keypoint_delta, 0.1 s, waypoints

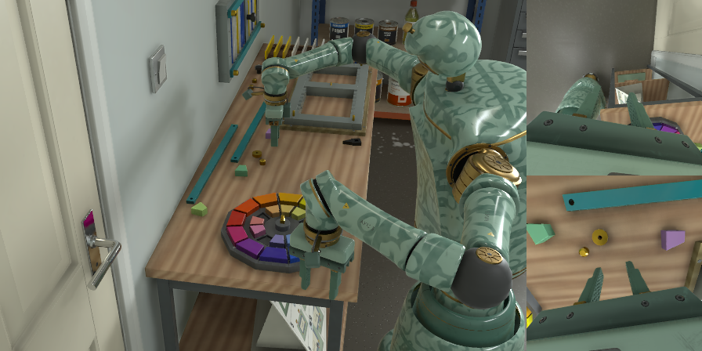R 30 915 1682, 0 100 0, 10 0 100, 41. L 103 826 925, 0 100 0, -87 0 49, 48. Base. Camera 973, 0 53 85, 100 1 0

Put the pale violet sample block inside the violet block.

R498504529499499502500499502 L500500500 B500500500
